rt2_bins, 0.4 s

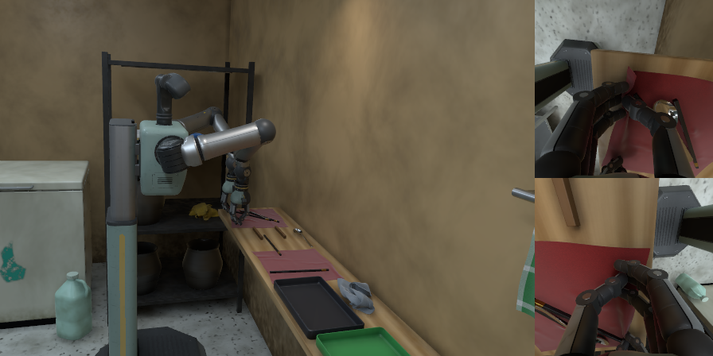R 390 17 19, -4 0 -100, -100 -2 4, 0, tips 0 -3 144, 23 -4 144, 0 9 148, -23 -7 143. L 390 199 17, -3 -1 -100, 100 1 -3, 0, tips 0 6 143, 23 -2 144, 0 -11 146, -23 -2 144. Base. Camera -91 -1903 691, 29 93 -23, 96 -29 6

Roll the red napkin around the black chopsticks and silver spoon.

0 128 128 135 128 128 128 255 128 118 132 128 134 130 128 133 130 128 136 130 128 128 133 128 128 128 255 128 128 128 128 128 128 128 128 128 128 128 128 128 128 128
